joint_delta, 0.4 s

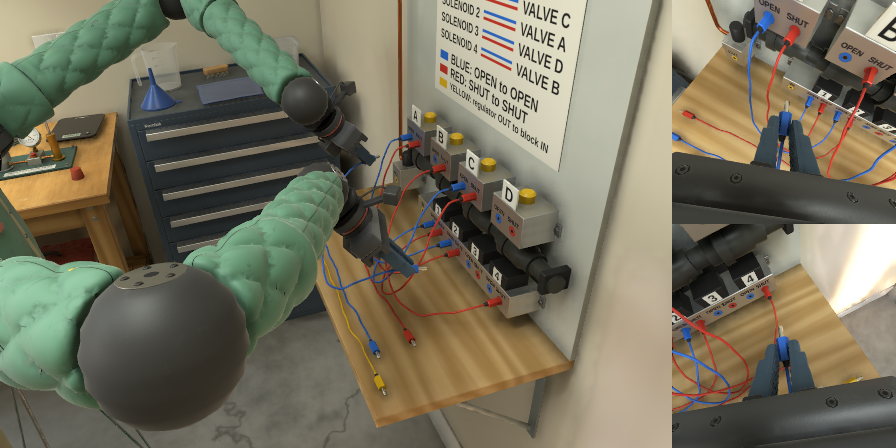R joints 108 46 -116 117 -127 73 -84, 813 -225 177, 62 -19 -76, -28 -96 1, 13. L joints 113 30 -115 108 64 -75 100, 848 81 240, 61 18 -77, 28 -96 0, 13. Torso joints 645. Base. Camera 519 -927 757, 20 82 -54, 96 -29 -7

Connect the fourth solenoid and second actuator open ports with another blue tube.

R458485488435472364386487 L486494510456498598368487 B500500500
